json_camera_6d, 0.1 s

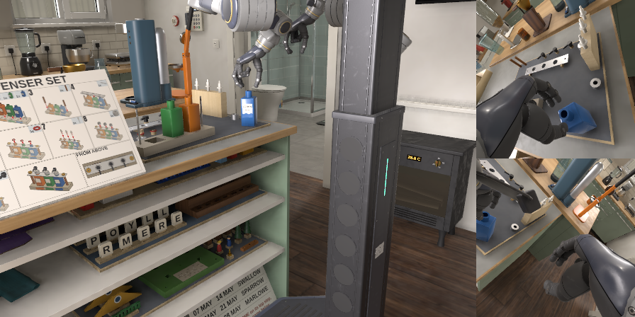R 221 -417 1546, 3 95 31, -87 -13 48, 34, tips 15 22 124, 24 72 126, 6 71 125, -10 40 66, -21 39 59. L 38 -269 1453, 3 95 31, 97 5 -25, 38, tips 15 -20 124, 24 -73 125, 6 -73 125, -10 -40 66, -21 -39 60. Base. Camera 1247, -3 -95 -32
{"right": {"position": [0.221, -0.417, 1.546], "rotation": [-0.493, 0.289, -0.821, -0.869, -0.129, 0.477], "gripper": 0.034, "thumb": [0.015, 0.022, 0.124], "index": [0.024, 0.072, 0.126], "middle": [0.006, 0.071, 0.125], "ring": [-0.010, 0.040, 0.066], "little": [-0.021, 0.039, 0.059]}, "left": {"position": [0.038, -0.269, 1.453], "rotation": [0.249, -0.307, 0.919, 0.968, 0.048, -0.246], "gripper": 0.038, "thumb": [0.015, -0.020, 0.124], "index": [0.024, -0.073, 0.125], "middle": [0.006, -0.073, 0.125], "ring": [-0.010, -0.040, 0.066], "little": [-0.021, -0.039, 0.060]}, "base": [0.000, 0.000, 0.000]}

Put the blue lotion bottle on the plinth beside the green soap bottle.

{"right": {"position": [0.222, -0.417, 1.546], "rotation": [-0.493, 0.288, -0.821, -0.869, -0.129, 0.477], "gripper": 0.034, "thumb": [0.015, 0.022, 0.124], "index": [0.024, 0.072, 0.126], "middle": [0.006, 0.071, 0.125], "ring": [-0.010, 0.040, 0.066], "little": [-0.021, 0.039, 0.058]}, "left": {"position": [0.038, -0.266, 1.455], "rotation": [0.249, -0.314, 0.916, 0.968, 0.049, -0.246], "gripper": 0.035, "thumb": [0.015, -0.023, 0.124], "index": [0.024, -0.070, 0.125], "middle": [0.006, -0.070, 0.125], "ring": [-0.010, -0.040, 0.066], "little": [-0.021, -0.039, 0.060]}, "base": [0.000, 0.000, 0.000]}
